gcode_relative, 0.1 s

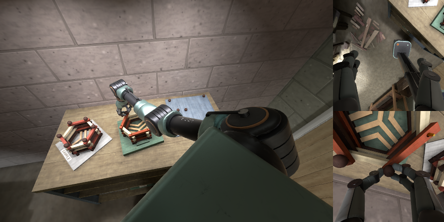R 676 -249 1021, 16 -1 -99, 10 99 0, 13, tips 0 -17 145, 12 16 144, -12 11 144. L 374 355 1442, 0 0 -100, 0 -100 0, 126, tips 0 75 145, 12 -74 147, -12 -74 147. Base. Head -45 50. Camera 100 -51 1684, 46 -45 -76, -71 -71 0

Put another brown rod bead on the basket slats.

T1 G91 G1 X0.6 Y0.3 Z-0.7 A0.0 B0.0 C0.0 S0.2
T2 G91 G1 X0.5 Y0.0 Z-0.1
